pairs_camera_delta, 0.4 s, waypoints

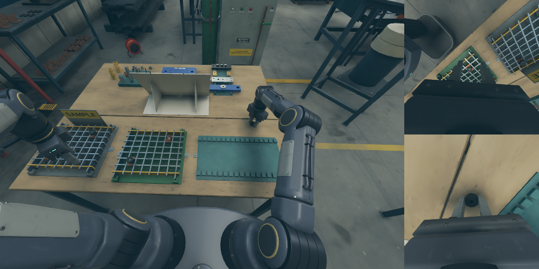R 303 -67 936, 1 60 80, 50 69 -52, 30. L -434 73 526, 0 59 80, -68 -59 43, 41. Base. Camera 723, 0 -60 -80

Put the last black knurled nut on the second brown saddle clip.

R: position x=-1 y=-28 z=-37 rotation rx=-0.1 ry=-0.6 rz=-0.8 grip=-30 | L: position x=+0 y=+0 z=+0 | base forward=+0 left=+0 turn_left=+0.0
